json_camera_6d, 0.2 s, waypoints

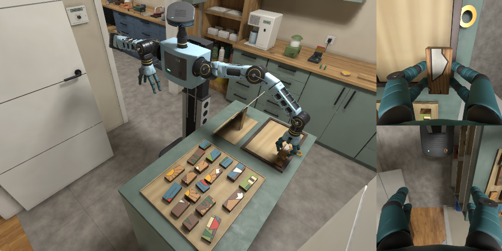R -221 -228 1186, -2 75 66, 74 46 -50, 112, tips 19 -66 131, 19 66 131, -19 66 131, -19 -66 131. L 535 138 1139, -2 75 66, 74 46 -49, 39, tips 19 27 130, 19 -28 131, -19 -29 131, -19 27 131. Base. Camera 1787, 2 -75 -66
{"right": {"position": [-0.221, -0.228, 1.186], "rotation": [0.677, -0.479, 0.559, 0.736, 0.459, -0.497], "gripper": 0.112, "thumb": [0.019, -0.066, 0.131], "index": [0.019, 0.066, 0.131], "middle": [-0.019, 0.066, 0.131], "ring": [-0.019, -0.066, 0.131]}, "left": {"position": [0.535, 0.138, 1.139], "rotation": [0.671, -0.481, 0.563, 0.741, 0.456, -0.493], "gripper": 0.039, "thumb": [0.019, 0.027, 0.130], "index": [0.019, -0.028, 0.131], "middle": [-0.019, -0.029, 0.131], "ring": [-0.019, 0.027, 0.131]}, "base": [0.000, 0.000, 0.000]}

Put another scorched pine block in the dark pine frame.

{"right": {"position": [-0.221, -0.227, 1.186], "rotation": [0.677, -0.478, 0.560, 0.736, 0.460, -0.497], "gripper": 0.112, "thumb": [0.019, -0.066, 0.131], "index": [0.019, 0.066, 0.131], "middle": [-0.019, 0.066, 0.131], "ring": [-0.019, -0.066, 0.131]}, "left": {"position": [0.535, 0.138, 1.139], "rotation": [0.671, -0.481, 0.564, 0.741, 0.456, -0.493], "gripper": 0.024, "thumb": [0.019, 0.019, 0.128], "index": [0.019, -0.013, 0.127], "middle": [-0.019, -0.014, 0.127], "ring": [-0.019, 0.012, 0.127]}, "base": [-0.010, 0.000, 0.001]}
